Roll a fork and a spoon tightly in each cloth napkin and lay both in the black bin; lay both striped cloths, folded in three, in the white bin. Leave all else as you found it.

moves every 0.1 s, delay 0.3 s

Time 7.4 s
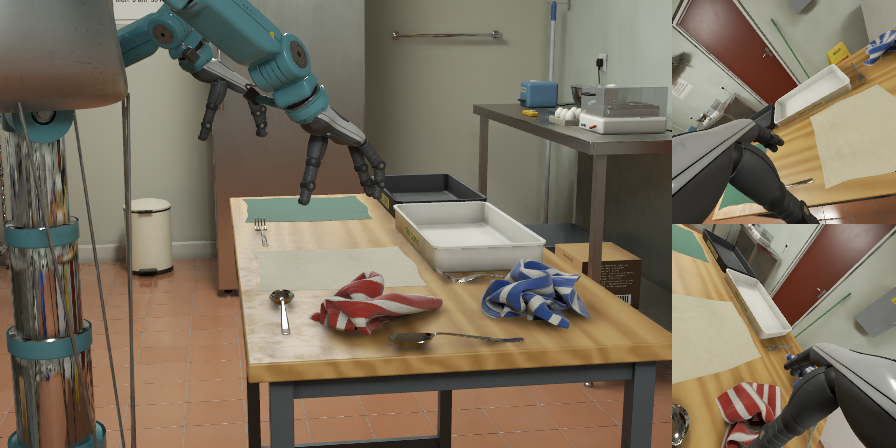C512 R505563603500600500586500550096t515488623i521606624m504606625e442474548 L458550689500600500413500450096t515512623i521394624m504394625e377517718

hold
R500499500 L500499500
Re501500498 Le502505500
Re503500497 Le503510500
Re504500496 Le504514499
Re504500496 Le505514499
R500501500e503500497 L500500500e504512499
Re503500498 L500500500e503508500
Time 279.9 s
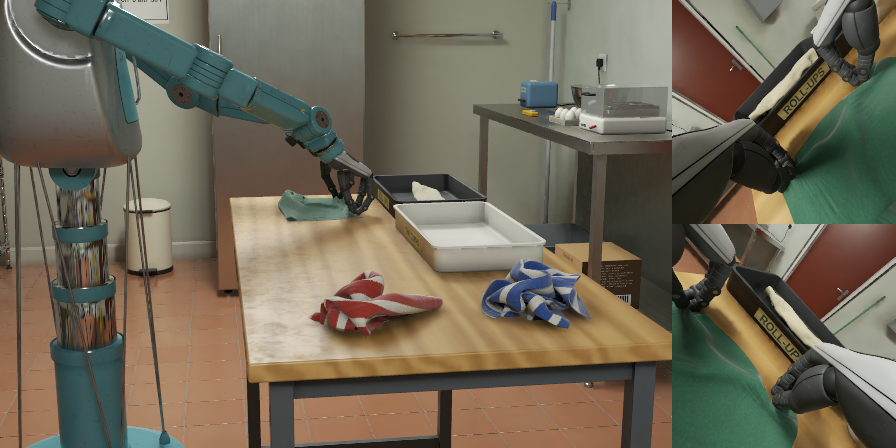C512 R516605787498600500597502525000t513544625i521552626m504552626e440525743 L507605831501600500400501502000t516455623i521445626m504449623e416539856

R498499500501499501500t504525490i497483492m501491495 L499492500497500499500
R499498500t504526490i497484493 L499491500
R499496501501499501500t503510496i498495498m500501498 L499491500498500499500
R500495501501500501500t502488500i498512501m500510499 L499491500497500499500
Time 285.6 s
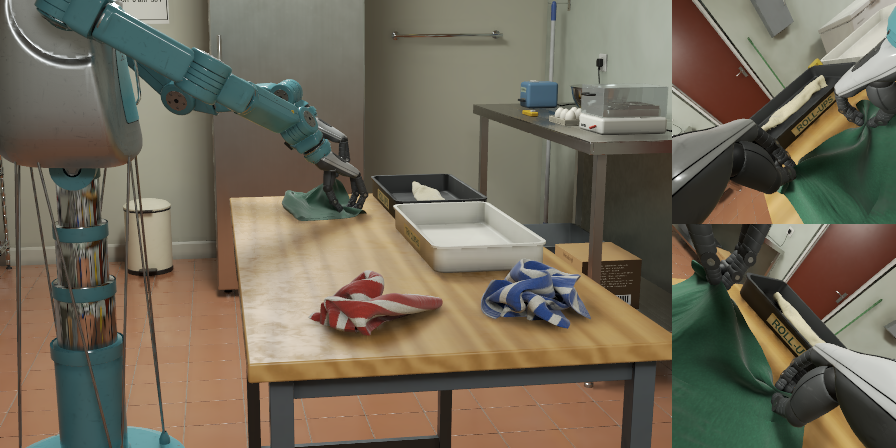C512 R509606791501600500597499525009t516540620i521560623m505568624e439527737 L505591831505599486400505503000t516455623i521445626m504449623e410544865

R499501499t499490502m500499501
Rt500495502i500500501m500497501
Rt500498501m500496500
R499502500t500503500i500498500m500500499e501497501
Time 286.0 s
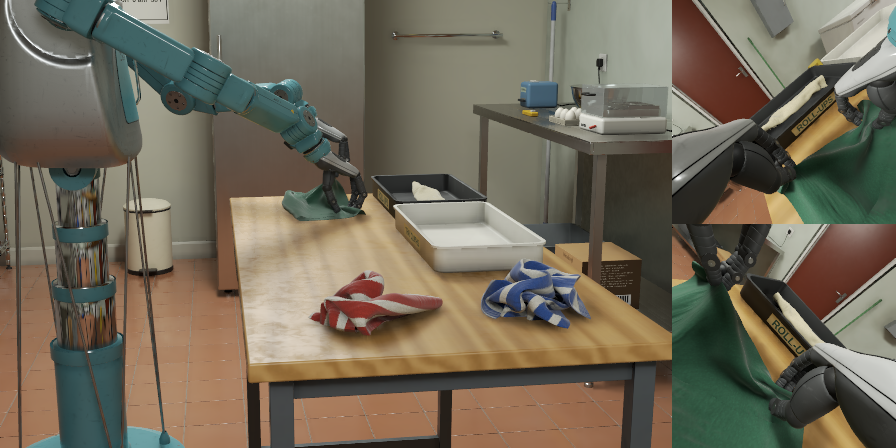C512 R509605791501600500597499525020t515532623i521565625m504569625e439527737 L505591831505599486400505503000t516455623i521445626m504449623e410544865

Rt501509498i500494498m500498499
Rt502516496i500490497m500496499
Rt502521492i500487495m500493498
Rt501516494
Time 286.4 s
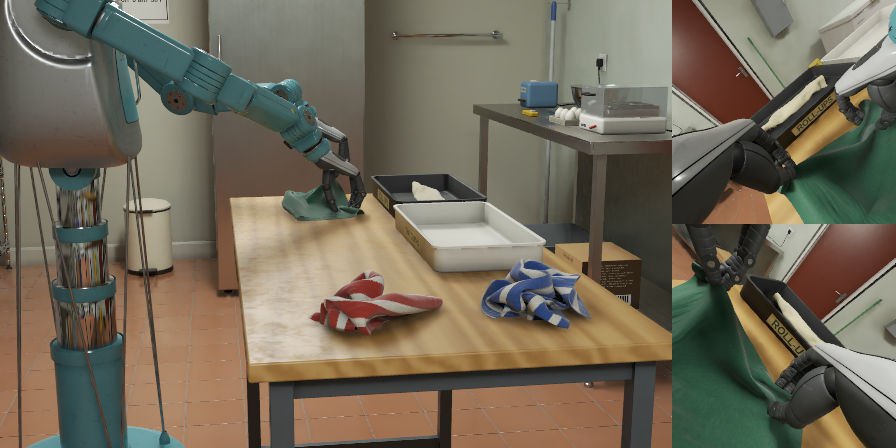C512 R509605791501600500597499525019t515531624i521564625m505566625e439526736 L505591831505599486400505503000t516455623i521445626m504449623e410544865

Rt501512495i499491497m500496499
R499500500t502513494i499489496m500497499
Rt502514494i499488496m500497499
Ri500487495m500497499
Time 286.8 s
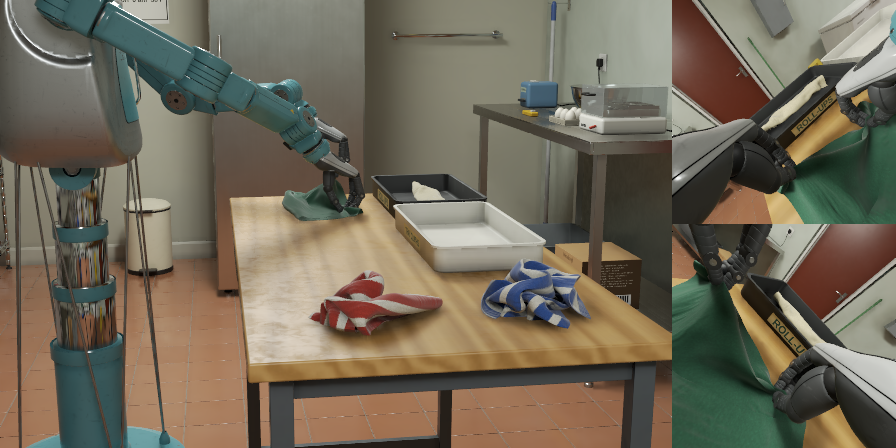C512 R509606791501600500597499525000t516545620i521558623m505560623e439526737 L505591831505599486400505503000t516455623i521445626m504449623e410544865

Rt503515493m500497499
R499501500i499486495m500497499
hold
Rm500497500
